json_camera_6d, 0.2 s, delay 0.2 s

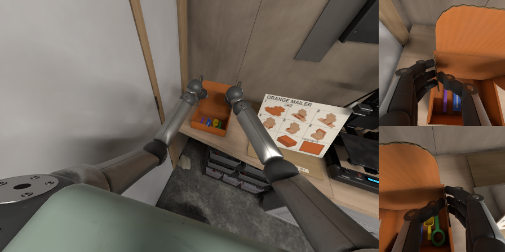R 274 -152 806, 29 -3 96, 92 30 -27, 0, tips 0 0 138, 23 13 146, 0 14 146, -23 15 146. L 84 -199 843, 24 -4 97, 94 26 -22, 0, tips 0 -2 138, 23 -22 147, 0 -18 146, -23 -15 145. Base. Camera 717, 0 -64 -77
{"right": {"position": [0.274, -0.152, 0.806], "rotation": [0.284, -0.952, -0.112, 0.915, 0.304, -0.266], "gripper": 0.000, "thumb": [0.000, 0.000, 0.138], "index": [0.023, 0.013, 0.146], "middle": [0.000, 0.014, 0.146], "ring": [-0.023, 0.015, 0.146]}, "left": {"position": [0.084, -0.199, 0.843], "rotation": [0.245, -0.964, -0.105, 0.938, 0.263, -0.224], "gripper": 0.000, "thumb": [0.000, -0.002, 0.138], "index": [0.023, -0.022, 0.147], "middle": [0.000, -0.018, 0.146], "ring": [-0.023, -0.015, 0.145]}, "base": [0.000, 0.000, 0.000]}

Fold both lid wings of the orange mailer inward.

{"right": {"position": [0.270, -0.157, 0.810], "rotation": [0.307, -0.944, -0.120, 0.899, 0.329, -0.289], "gripper": 0.000, "thumb": [0.000, 0.012, 0.130], "index": [0.023, -0.001, 0.140], "middle": [0.000, 0.000, 0.140], "ring": [-0.023, 0.001, 0.140]}, "left": {"position": [0.089, -0.193, 0.838], "rotation": [0.249, -0.963, -0.104, 0.936, 0.267, -0.229], "gripper": 0.000, "thumb": [0.000, -0.016, 0.128], "index": [0.023, -0.001, 0.140], "middle": [0.000, -0.003, 0.140], "ring": [-0.023, -0.004, 0.140]}, "base": [0.000, 0.000, 0.000]}
